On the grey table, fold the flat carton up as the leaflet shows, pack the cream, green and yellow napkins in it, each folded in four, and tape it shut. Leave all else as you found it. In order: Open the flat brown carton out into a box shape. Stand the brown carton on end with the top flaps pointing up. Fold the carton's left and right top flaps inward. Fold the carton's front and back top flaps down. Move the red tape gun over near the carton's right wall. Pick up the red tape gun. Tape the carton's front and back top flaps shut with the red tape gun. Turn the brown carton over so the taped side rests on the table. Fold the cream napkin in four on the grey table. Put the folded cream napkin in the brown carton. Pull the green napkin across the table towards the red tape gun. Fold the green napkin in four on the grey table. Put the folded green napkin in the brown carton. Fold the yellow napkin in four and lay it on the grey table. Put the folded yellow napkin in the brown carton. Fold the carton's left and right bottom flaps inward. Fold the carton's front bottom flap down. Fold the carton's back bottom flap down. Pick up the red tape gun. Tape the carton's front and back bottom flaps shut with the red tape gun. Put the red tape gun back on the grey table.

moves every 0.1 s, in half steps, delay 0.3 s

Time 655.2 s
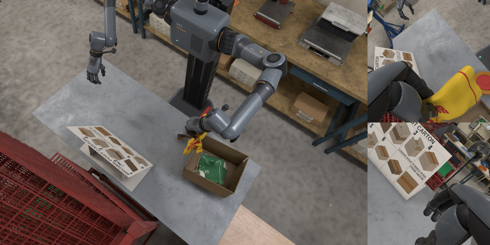C565 R393762442500600500464500407040t517518624i526575624m506575625r485575621e416685549 L531722344522597488585475454000t516465624i524449625m506449625r487452621e600667396

L553502461498500496500
L551504462498500496500
L551504462498500496500
L552502460498500496500
L553504459496498495500
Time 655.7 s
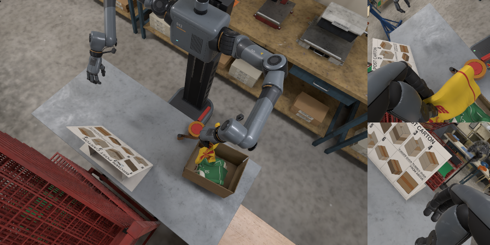C565 R393762442500600500464500407040t517518624i526575624m506575625r485575621e416685549 L546723334525596487585471455000t516465624i524449625m506449625r487452621e602669396

L552504460496498495500
L552510463497500493500
L548518465497500493500
L541536472
L532550481498500496500
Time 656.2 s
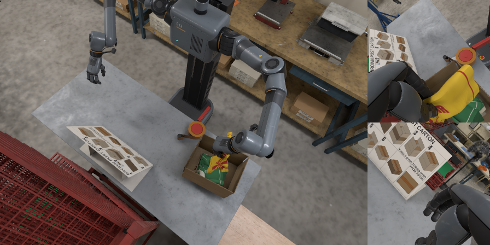C565 R393762442500600500464500407040t517518624i526575624m506575625r485575621e416685549 L560724323529594485584467456000t516465624i524449625m506449625r487452621e600672394

L526558487
L521560490497500498500
L520560492
L522562493498500496500
L521562490498500496500
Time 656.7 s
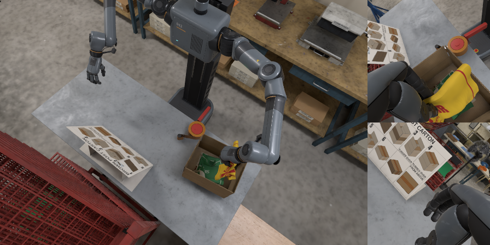C565 R393762442500600500464500407040t517518624i526575624m506575625r485575621e416685549 L568736318532593484583464457000t516465624i524449625m506449625r487452621e600675392

L521560490498500496500
L521560490498500496500
L520560489498500496500
L516550491497500498500
L512540494497500498500
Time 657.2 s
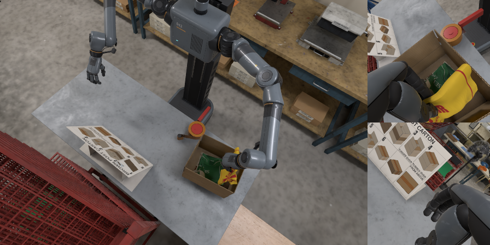C565 R393762442500600500464500407040t517518624i526575624m506575625r485575621e416685549 L575754315536592483581460458000t516465624i524449625m506449625r487452621e599682390

L509528497
L506520499
L503510499
hold
L500498500498502499500
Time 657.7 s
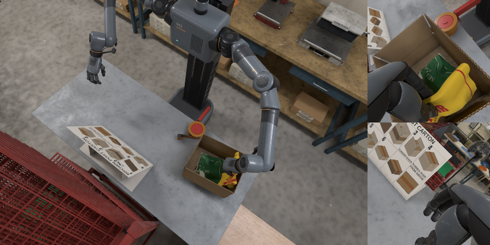C565 R393762442500600500464500407040t517518624i526575624m506575625r485575621e416685549 L578765313537591481581458459000t516465624i524449625m506449625r487452621e598687389

hold
hold
hold
hold
hold
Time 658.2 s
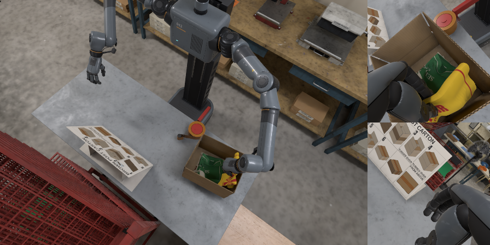C565 R393762442500600500464500407040t517518624i526575624m506575625r485575621e416685549 L578765313538591480580458458000t516465624i524449625m506449625r487452621e599687389

hold
L499510502
L495520504502498501500
L488530506
L482534509501500503500
L474534513502502504500
L471528514503500507500
L471526517503500507500
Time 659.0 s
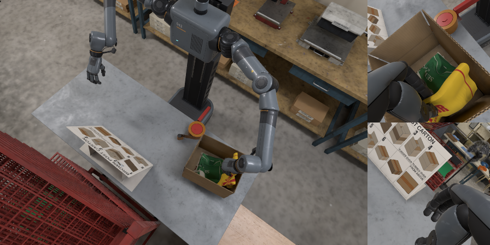C565 R393762442500600500464500407040t517518624i526575624m506575625r485575621e416685549 L577769314537591481581458459000t516465624i524449625m506449625r487452621e598688388

L470524518503500507500
L469524517504500505500
L469524517504500505500
L469524517503500507500
L470526516504500508500
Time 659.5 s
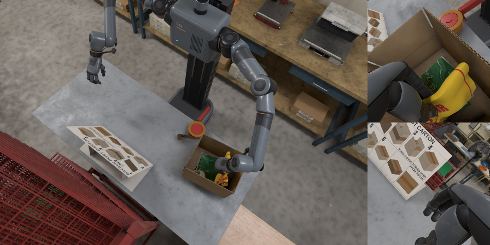C565 R393762442500600500464500407040t517518624i526575624m506575625r485575621e416685549 L569777318532593483583463457000t516465624i524449625m506449625r487452621e597691387

L474528513504500508500
L474530513504500508500
L473530515503500507500
L473530515502500508500
L475530515503500509500
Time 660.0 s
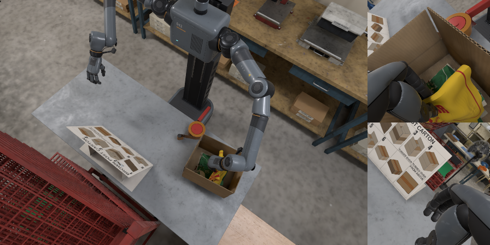C565 R393762442500600500464500407040t517518624i526575624m506575625r485575621e416685549 L560785322526596487585471456000t516465624i524449625m506449625r487452621e595695386

L475532515504500508500
L475532515504500508500
L476532513504500508500
L476534513503500507500
L478534511503500507500
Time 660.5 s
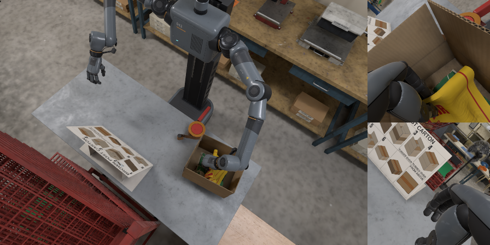C565 R393762442500600500464500407040t517518624i526575624m506575625r485575621e416685549 L552794326519598490587478455000t516465624i524449625m506449625r487452621e594700385

L478534511503500509500
L480534511505500511500
L484530509504500508500
L490524508503500507500
L492518504501500506500
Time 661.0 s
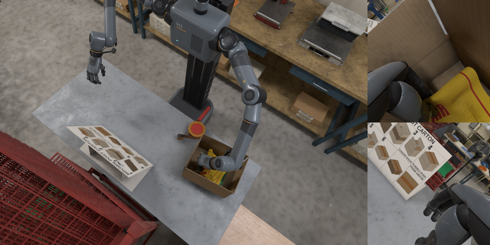C565 R393762442500600500464500407040t517518624i526575624m506575625r485575621e416685549 L546803330512599494588487454000t516465624i524449625m506449625r487452621e591708385

L496512502502500504500
L499508502
hold
L500500500
hold
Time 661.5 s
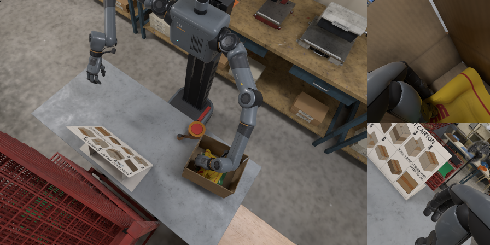C565 R393762442500600500464500407040t517518624i526575624m506575625r485575621e416685549 L543808331507600497588492454000t516465624i524449625m506449625r487452621e589713385

Lt505465483i498522489
L504498498t503476490i499512495m500503497r499494500
L508496496t501497498i501493500m500489500r499484501
L508496496t500513500i502480500m500481500r498477500
L508498496t500517500i502480500
L507498497t500517501i502483499m500487500
L507498497t500507500i501493499r500496499
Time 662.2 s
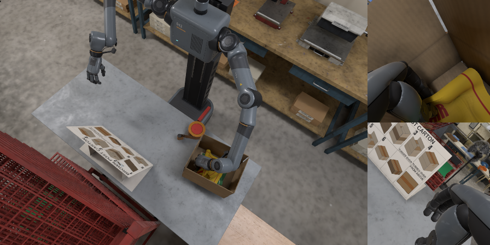C565 R393762442500600500464500407040t517518624i526575624m506575625r485575621e416685549 L544808331507600497588493454002t517463623i524446625m506443625r486442622e589713385

Li500498500m500497500
L504498498
Li500501500
L503500499
hold
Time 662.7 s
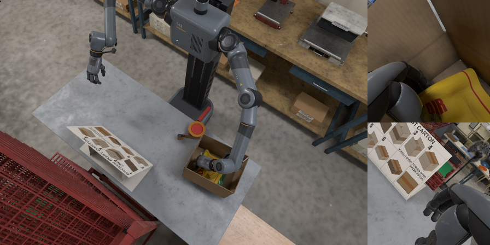C565 R393762442500600500464500407040t517518624i526575624m506575625r485575621e416685549 L546808330507600497588493454036t517480623i526427625m506427625r485428621e590713385

hold
hold
L501484498e502486497
L504468498e508474496
L505452496e516464501
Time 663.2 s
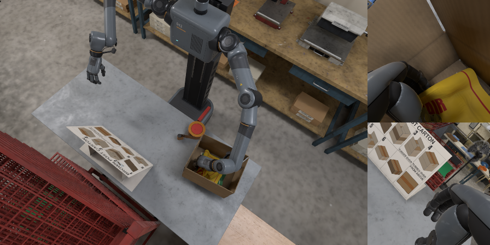C565 R393762442500600500464500407040t517518624i526575624m506575625r485575621e416685549 L546808330507600497588493454036t517480623i526428624m506427625r485428621e590713385

L507444497e518460502
L506438499502500501500
L504436501502500504500
L503438502
L503438502
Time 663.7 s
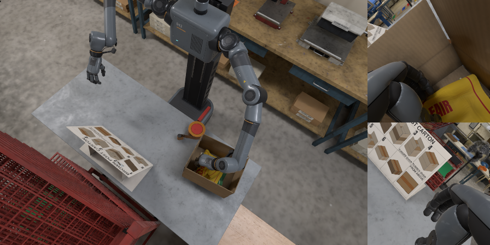C565 R393762442500600500464500407040t517518624i526575624m506575625r485575621e416685549 L548795329506600497588493454036t517480623i526428624m506427625r485428621e594704385

L503438502502500501500
L503436502503500502500
L504436501502500504500
L503438499
L503438499502500501500
